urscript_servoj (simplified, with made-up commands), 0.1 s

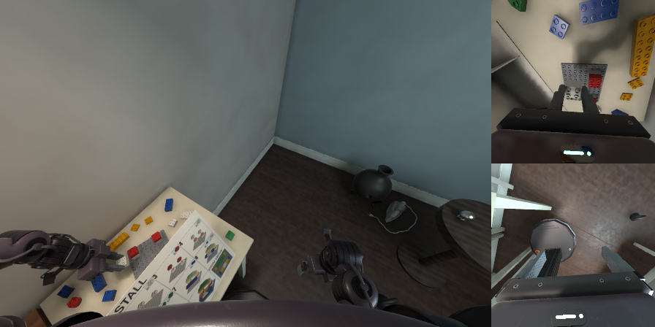R joints -41 -7 8 130 -5 -88 -6, 242 -250 117, 0 0 -100, 0 -100 0, 110. L joints 45 94 -94 99 -37 14 35, 280 452 108, 7 -32 -95, 85 51 -11, 31. Torso joints 945. Base. Camera 130 1 804, 67 -1 -75, -2 -100 0
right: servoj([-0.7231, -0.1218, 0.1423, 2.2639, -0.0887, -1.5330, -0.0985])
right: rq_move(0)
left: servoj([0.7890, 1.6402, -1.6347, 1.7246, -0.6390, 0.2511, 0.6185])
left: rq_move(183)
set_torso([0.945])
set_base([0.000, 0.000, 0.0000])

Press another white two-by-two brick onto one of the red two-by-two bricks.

right: servoj([-0.7252, -0.1230, 0.1429, 2.2651, -0.0890, -1.5317, -0.0993])
left: servoj([0.7945, 1.5462, -1.6125, 1.6106, -0.6317, 0.2635, 0.7016])
left: rq_move(208)
set_base([0.000, 0.000, -0.0004])
